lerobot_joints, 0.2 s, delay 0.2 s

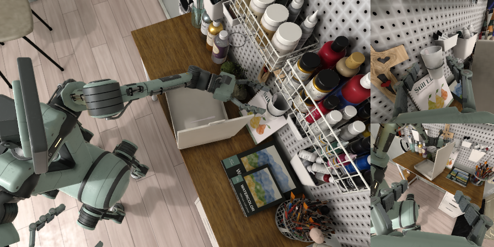R joints 80 48 -16 117 -59 91 13, 384 -107 413, 18 84 -50, 95 -28 -12, 116. L joints 140 -9 134 111 150 61 50, 682 458 299, 98 14 -10, 14 -99 0, 74. Torso joints 251. Camera 602 13 1083, -14 31 -94, 91 42 0
{"right_j1.pos": 79.9, "right_j2.pos": 48.1, "right_j3.pos": -15.6, "right_j4.pos": 117.2, "right_j5.pos": -59.4, "right_j6.pos": 90.5, "right_j7.pos": 12.6, "right_grip.pos": 100, "left_j1.pos": 140.2, "left_j2.pos": -9.0, "left_j3.pos": 133.5, "left_j4.pos": 111.2, "left_j5.pos": 149.5, "left_j6.pos": 60.5, "left_j7.pos": 50.3, "left_grip.pos": 64, "t1.pos": 250.8}

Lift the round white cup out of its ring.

{"right_j1.pos": 79.9, "right_j2.pos": 48.1, "right_j3.pos": -15.6, "right_j4.pos": 117.2, "right_j5.pos": -59.3, "right_j6.pos": 90.5, "right_j7.pos": 12.6, "right_grip.pos": 100, "left_j1.pos": 136.0, "left_j2.pos": -7.6, "left_j3.pos": 134.6, "left_j4.pos": 103.3, "left_j5.pos": 151.3, "left_j6.pos": 56.5, "left_j7.pos": 51.6, "left_grip.pos": 64, "t1.pos": 250.8}
